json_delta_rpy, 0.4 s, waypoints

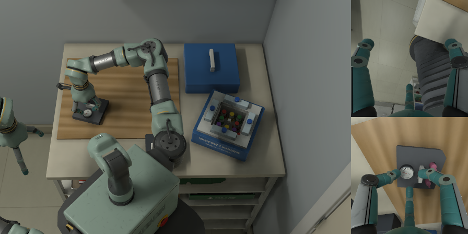R 520 -271 902, 0 0 -100, 0 -100 0, 41, tips 0 -29 147, 24 14 146, -25 14 147. L 449 56 1086, 0 0 -100, 0 -100 0, 142, tips 0 82 147, 71 -41 147, -71 -41 147. Base. Camera -339 267 2362, 32 -43 -84, -76 -65 4

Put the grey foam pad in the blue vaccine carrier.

{"right": {"position": {"x": 10.4, "y": -21.5, "z": 12.1}, "rotation": {"roll": -0.1, "pitch": -0.2, "yaw": -34.2}, "grip": 0.30, "thumb": {"thumb_x": 0.0, "thumb_y": 0.4, "thumb_z": -0.1}, "index": {"index_x": 0.7, "index_y": 0.4, "index_z": 0.0}, "middle": {"middle_x": -0.7, "middle_y": 0.4, "middle_z": 0.0}}, "left": {"position": {"x": 0.8, "y": 0.2, "z": -0.4}}, "base": {"forward": 0.3, "left": 0.3, "turn_left": 0.0}}
